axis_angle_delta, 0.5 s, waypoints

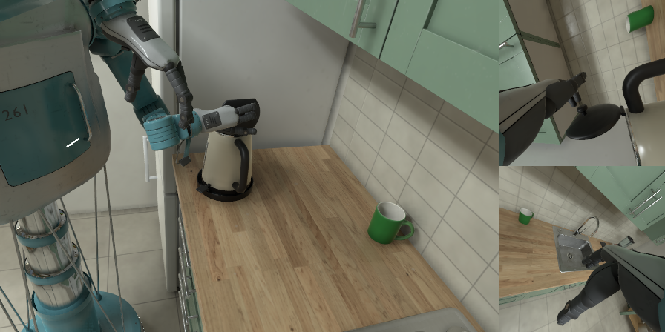R 409 22 447, 0 0 -100, 100 0 0, 96, tips 15 -12 123, 21 106 124, 4 106 125. L 370 369 284, -11 97 -23, -86 -21 -47, 0, tips 65 -95 80, 23 -81 105, 5 -84 111. Camera 767 -378 713, -34 75 -57, 87 48 11

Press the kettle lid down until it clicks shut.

right position: 0.0 0.0 0.0
left position: -4.1 3.1 -1.1; rotation: -0.50 -0.86 0.12 20.2; thumb: -0.1 0.0 0.0; index: 0.0 0.0 0.0; middle: 0.0 0.0 0.0
